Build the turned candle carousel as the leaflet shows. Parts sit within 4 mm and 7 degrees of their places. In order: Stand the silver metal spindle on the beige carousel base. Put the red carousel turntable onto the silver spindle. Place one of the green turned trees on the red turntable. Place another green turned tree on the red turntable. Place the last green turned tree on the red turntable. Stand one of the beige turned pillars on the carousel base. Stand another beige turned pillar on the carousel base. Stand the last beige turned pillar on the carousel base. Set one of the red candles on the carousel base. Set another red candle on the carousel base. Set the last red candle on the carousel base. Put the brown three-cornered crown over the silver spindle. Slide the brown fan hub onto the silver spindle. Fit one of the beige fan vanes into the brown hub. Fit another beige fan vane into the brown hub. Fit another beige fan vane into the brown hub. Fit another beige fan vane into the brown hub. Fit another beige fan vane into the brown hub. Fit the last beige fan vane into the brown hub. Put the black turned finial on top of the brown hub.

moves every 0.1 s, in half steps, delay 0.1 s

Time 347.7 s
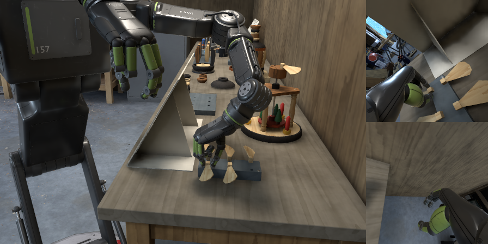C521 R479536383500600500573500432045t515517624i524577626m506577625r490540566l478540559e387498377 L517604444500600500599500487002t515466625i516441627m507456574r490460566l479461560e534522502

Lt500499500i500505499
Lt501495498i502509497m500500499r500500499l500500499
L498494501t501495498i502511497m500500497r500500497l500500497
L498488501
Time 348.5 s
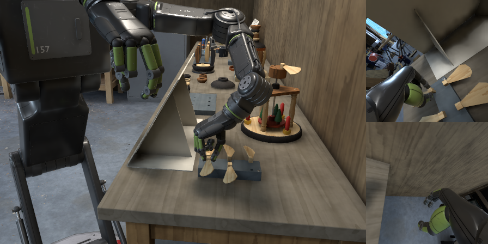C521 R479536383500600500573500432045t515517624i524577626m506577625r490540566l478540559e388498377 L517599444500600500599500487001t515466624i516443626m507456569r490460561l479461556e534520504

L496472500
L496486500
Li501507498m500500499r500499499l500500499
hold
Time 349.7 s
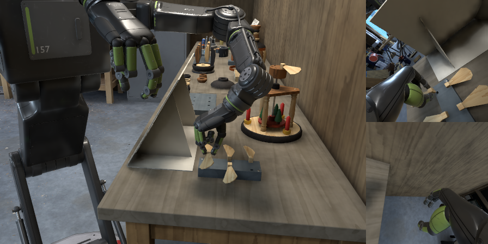C521 R479536383500600500573500432045t515517624i524577626m506577625r490540566l478540559e387498377 L517595444500600500599500487001t515466624i516443626m507456567r490459559l478460554e534518505

L499458503500486500500e503478521
L503438510500476500500e505468534
L509428516500470500500
L515426524500466500500
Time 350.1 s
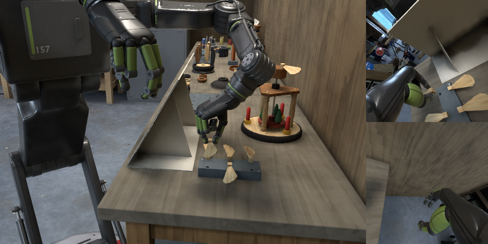C521 R479536383500600500573500432045t515517624i524577626m506577625r490540566l478540559e387498377 L518586445500600500600500500001t515466624i516443626m507456567r490459559l478460554e535514510

L520430528500464500500
L524438530500462500500
L524446532500462500500
L525450534500464500500
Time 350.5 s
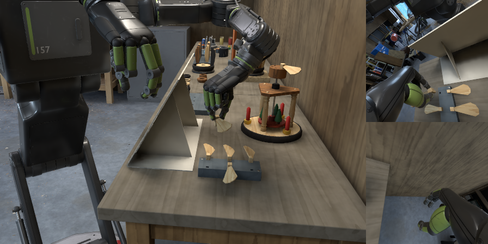C521 R479536383500600500573500432045t515517624i524577626m506577625r490540566l478540559e387498377 L523572451500600500596500527001t515466624i516443626m507456567r490459559l478460554e534510525

L526454536500464500500
L527458537500464500500t502493498i501507498
L527462537500464500500
L527466537502462499500
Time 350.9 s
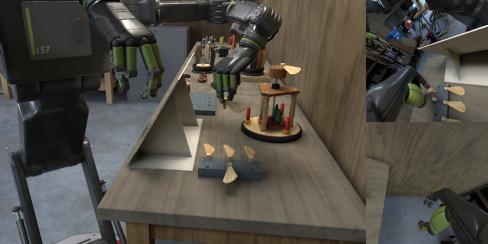C521 R479536383500600500573500432045t515517624i524577626m506577625r490540566l478540559e387498377 L530562459500600499585500553001t515466624i516443626m507456567r490459559l478460554e531510539

L527468537502464499500
L528468539500464500500
L528470539500462500500
L530474538500464500500
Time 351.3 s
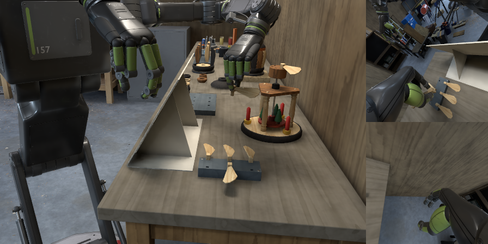C521 R479536383500600500573500432045t515517624i524577626m506577625r490540566l478540559e387498377 L537556468501600500567500575001t516466624i516443626m507456567r490459559l478460554e526512550

L529474536500464500500
L530476538502464499500
L528478539502464499500
L528478539500464500500
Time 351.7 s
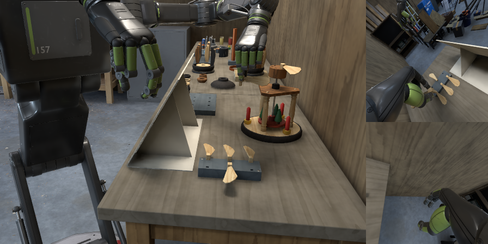C521 R479536383500600500573500432045t515517624i524577626m506577625r490540566l478540559e387498377 L544551476501600500544499590001t516466624i516443626m507456567r490459559l478460554e520514559

L529478541499462498500e476518527
L529480541502462499500e478520526
L528480539502464499500
L531482540502464499500
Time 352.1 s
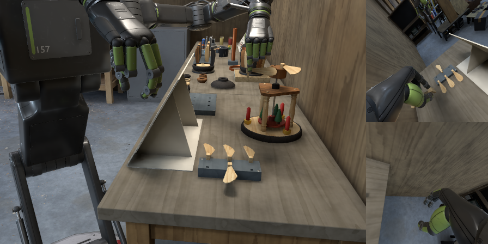C521 R479536383500600500573500432045t515517624i524577626m506577625r490540566l478540559e387498377 L551547485501600501517499599001t516466624i516443626m507456567r490459559l478460554e515518565

L532482542500464500500
L532484542500464500500
L532484542501464497500
L533484544501464497500
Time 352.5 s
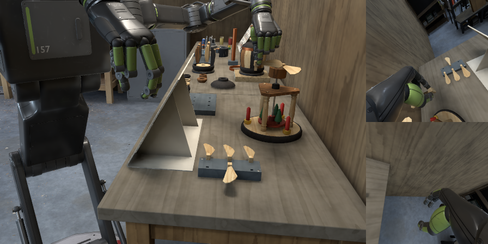C521 R479536383500600500573500432045t515517624i524577626m506577625r490540566l478540559e387498377 L558544494500600501489499599001t516466624i516443626m507456567r490459559l478460554e511520570

L533484544500464500500
L534486545500464500500e490510508
L536486549502462499500
L538488548502464499500
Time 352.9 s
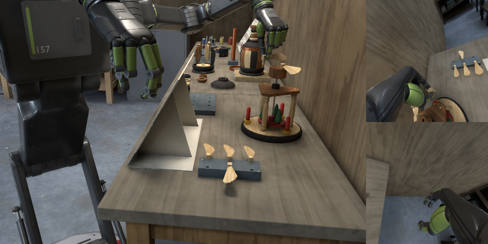C521 R479536383500600500573500432045t515517624i524577626m506577625r490540566l478540559e387498377 L566541504501600501462500592001t516466624i516443626m507456567r490459559l478460554e508521572

L539488550500464500500
L540488553500462500500
L542490557502462499500t500493498
L546494559502464499500
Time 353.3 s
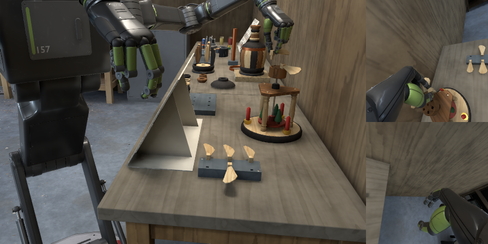C521 R479536383500600500573500432045t515517624i524577626m506577625r490540566l478540559e387498377 L576539515500600501437499578001t516466624i516443626m507456567r490459559l478460554e506521574

L547498561502466499500e500500500
L540504553501472497500e502502499
L531512540501478497500e498502501
L514522522502488499500e495504503
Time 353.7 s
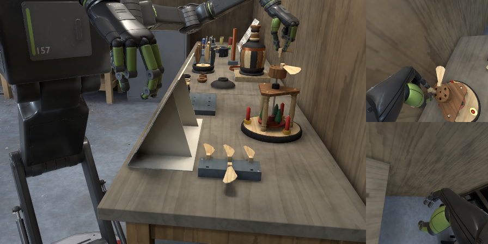C521 R479536383500600500573500432045t515517624i524577626m506577625r490540566l478540559e387499377 L586540527500600501421499561001t515466624i516443626m507456567r490459559l478460554e506521574

L501528506
L497518499
hold
hold
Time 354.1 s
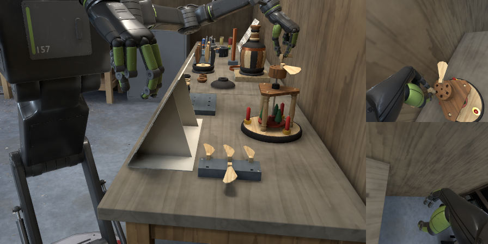C521 R479536383500600500573500432045t515517624i524577626m506577625r490540566l478540559e387498377 L587545529500600502419499559001t515466624i516443626m507456567r490459559l478460554e505522575

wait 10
L495500498499504498500
L495504498498506496500
L496506500
L496508500
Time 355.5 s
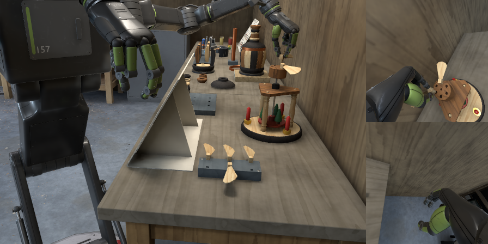C521 R479536383500600500573500432045t515517624i524577626m506577625r490540566l478540559e387498377 L587545529501600501420500561001t515466624i516443626m507456567r490459559l478460554e504522575

L498508501
L501506502
L500504500
L496502500
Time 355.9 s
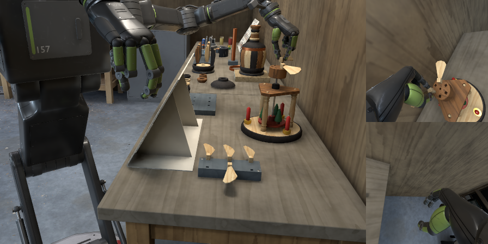C521 R479536383500600500573500432045t515517624i524577626m506577625r490540566l478540559e387498377 L587547529501600501421500561001t515466624i516443626m507456567r490459559l478460554e504522575

L496502500
hold
L496500500
L496498500
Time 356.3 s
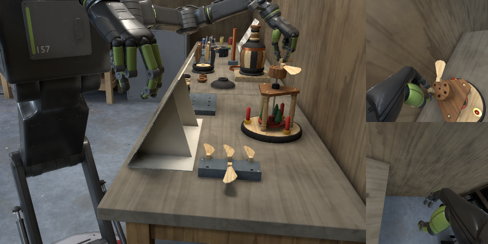C521 R479536383500600500573500432045t515517624i524577626m506577625r490540566l478540559e387498377 L587548528501600501421500561001t515466624i516443626m507456567r490459559l478460554e504522576

hold
hold
L498500501
L498506501
L496508500
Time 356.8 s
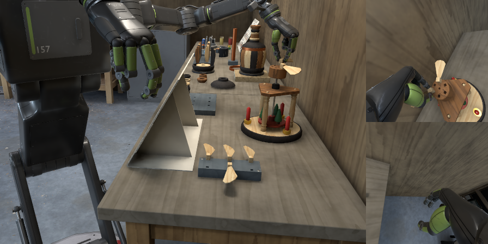C521 R479536383500600500573500432045t515517624i524577626m506577625r490540566l478540559e387498377 L587549528501600501421500561001t515466624i516443626m507456567r490459559l478460554e503522576

L496506500
hold
hold
hold
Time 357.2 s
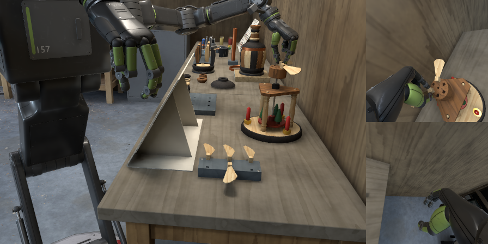C521 R479536383500600500573500432045t515517624i524577626m506577625r490540566l478540559e387498377 L587551528501600501421500561001t515466624i516443626m507456567r490459559l478460554e503523576

L496498502t500497499i500504499
L495498503t499500500i500501500
Lt500502500i500498500
Lt500504500i499496500
L499492503i500497500
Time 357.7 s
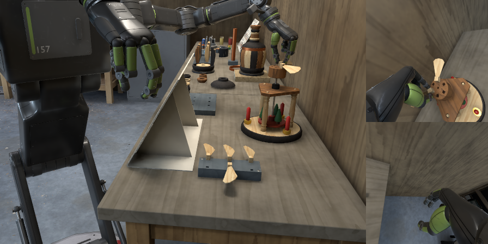C521 R479536383500600500573500432045t515517624i524577626m506577625r490540566l478540559e387498377 L587551529501600501421500561003t514467624i516442627m507456567r490459559l478460554e503523576

L502486504i500497500
L504476503t501498500i500498499m500501503r500500502l500501502
L506468499m500500505r500500503l501502503
L509464495m500500505r500500504
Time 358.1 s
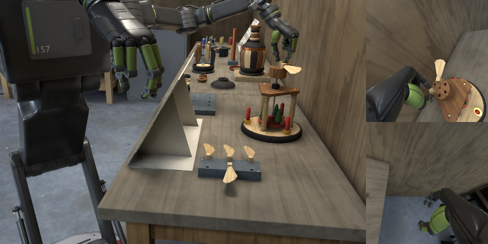C521 R479536383500600500573500432045t515517624i524577626m506577625r490540566l478540559e387498377 L588548529501600501421500561007t515470624i516439626m507456567r490459560l478460554e504522576

L509462491m500500504l501501502
L503474494r500500502l500500502
Li500501500m499500502r500500502
Lt500501500
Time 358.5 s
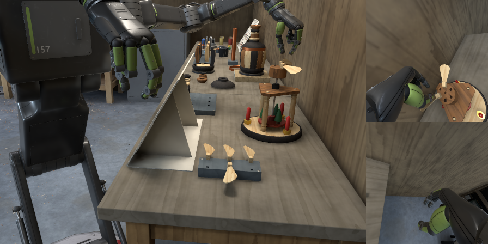C521 R479536383500600500573500432045t515517624i524577626m506577625r490540566l478540559e387498377 L590542528501600501421500561005t515467624i516438625m507457573r490459563l479462558e507520573

Ll500500501
Lr500501501
hold
L494494494500504500500t500505500i500494500r500501501
L486486483500510500500i499494500
L475484466499516498500
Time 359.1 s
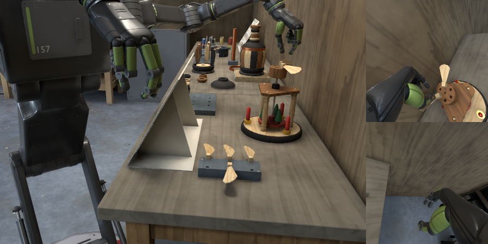C521 R479536383500600500573500432045t515517624i524577626m506577625r490540566l478540559e387498377 L590542527501600501421500562007t515469624i516438625m506457574r490460566l478462559e507520573

L462490448499524498500t500502500e504506495
L455496438500532500500e506504494
L454498436500534500500e508498493
L455502438500534500500e512500489
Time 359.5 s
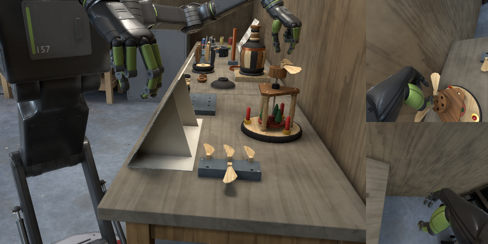C521 R479536383500600500573500432045t515517624i524577626m506577625r490540566l478540559e387498377 L583540517502600501433501575013t515473624i515433625m506456574r490460566l478462559e508520572

L457502439498536501500
L460504444498536501500
L462506448500534500500
L462506448500536500500
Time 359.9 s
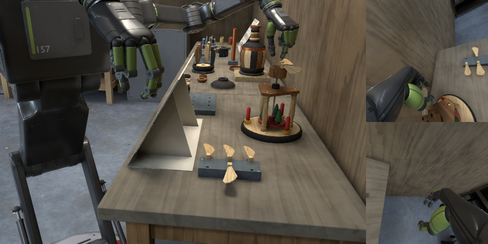C521 R479536383500600500573500432045t515517624i524577626m506577625r490540566l478540559e387498377 L574541504502600500455501590013t515473624i515433625m506456574r490460566l478462559e510520570

L463508449498536501500
L464508451498536501500
L465508453500534500500
L466508455500534500500
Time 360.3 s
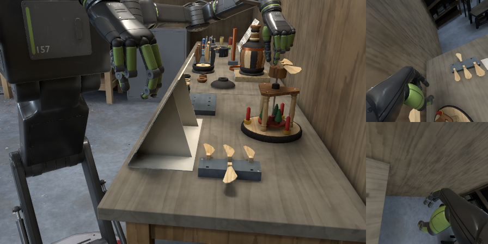C521 R479536383500600500573500432045t515517624i524577626m506577625r490540566l478540559e387498377 L567544492502600500481501598013t515473624i515433625m506456574r490460566l478462559e514518567

L466510455498536501500
L466510455498536501500
L466512455500536500500
L469512456500536500500
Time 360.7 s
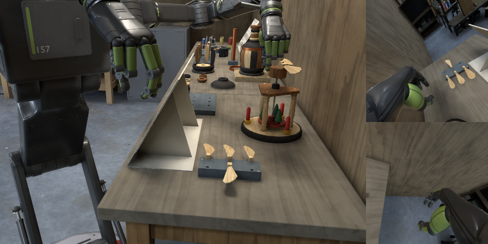C521 R479536383500600500573500432045t515517624i524577626m506577625r490540566l478540559e387498377 L560546482501600499508501600013t515473624i515433625m506456574r490460566l478462559e518515562

L469512456500534500500
L468514458500534500500
L467514456500536500500
L468514458498536501500
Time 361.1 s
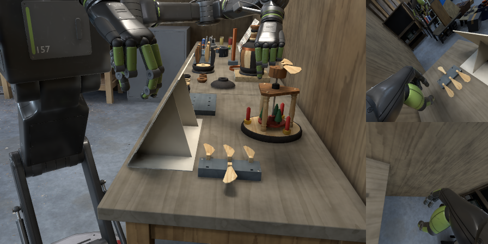C521 R479536383500600500573500432045t515517624i524577626m506577625r490540566l478540559e387498377 L554550472501600499534500594013t515473624i515433625m506456574r490460566l478462559e523512555

L470516457498536501500
L470518457500534500500
L468518458500534500500
L468520458500536500500
